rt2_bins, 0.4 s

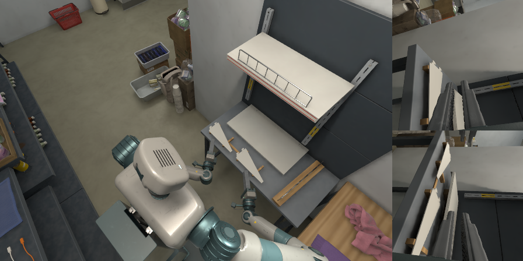R 498 -113 111, 75 65 -12, 18 -2 98, 13. L 527 175 112, 83 54 -13, 17 -2 98, 14. Base. Camera 15 -234 1343, 35 38 -86, 69 -72 -4

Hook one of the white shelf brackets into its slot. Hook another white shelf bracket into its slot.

0 150 146 76 128 128 128 229 151 142 76 128 128 128 227 128 128 128
